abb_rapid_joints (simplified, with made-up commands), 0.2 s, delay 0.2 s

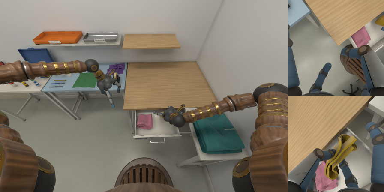R joints 48 81 -141 127 5 -70 -65, 562 -211 835, 62 0 -79, -79 1 -62, 4, tips 0 -12 180, 116 0 177, 1 12 180, -116 0 177. L joints 55 93 -110 106 -84 57 -32, 662 244 988, 4 -25 -97, 19 -95 26, 50, tips 0 35 179, 146 0 157, -1 -35 179, -146 0 157. Torso joints 421. Base. Head 0 52. Camera 112 0 1658, 61 0 -79, 0 -100 0
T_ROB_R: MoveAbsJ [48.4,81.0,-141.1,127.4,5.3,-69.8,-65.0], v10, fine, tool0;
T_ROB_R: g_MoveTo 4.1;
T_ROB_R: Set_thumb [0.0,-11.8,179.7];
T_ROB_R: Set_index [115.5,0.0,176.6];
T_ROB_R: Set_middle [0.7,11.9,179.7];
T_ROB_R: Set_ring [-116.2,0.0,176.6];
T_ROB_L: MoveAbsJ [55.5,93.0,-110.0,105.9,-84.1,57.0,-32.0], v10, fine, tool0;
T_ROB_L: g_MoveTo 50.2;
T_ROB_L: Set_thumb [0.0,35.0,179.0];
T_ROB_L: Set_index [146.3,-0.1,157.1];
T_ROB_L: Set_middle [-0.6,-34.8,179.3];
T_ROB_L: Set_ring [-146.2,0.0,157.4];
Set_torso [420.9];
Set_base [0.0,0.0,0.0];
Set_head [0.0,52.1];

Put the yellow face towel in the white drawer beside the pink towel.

T_ROB_R: MoveAbsJ [48.0,80.6,-141.0,126.3,5.4,-69.2,-65.1], v30, fine, tool0;
T_ROB_R: g_MoveTo 0.0;
T_ROB_R: Set_thumb [0.0,18.4,158.5];
T_ROB_R: Set_index [115.1,0.0,176.8];
T_ROB_R: Set_middle [-0.3,-28.6,147.4];
T_ROB_R: Set_ring [-115.8,0.0,176.8];
T_ROB_L: g_MoveTo 50.4;
T_ROB_L: Set_index [146.6,-0.1,156.8];
T_ROB_L: Set_middle [-0.7,-35.4,179.5];
T_ROB_L: Set_ring [-146.2,0.0,157.6];
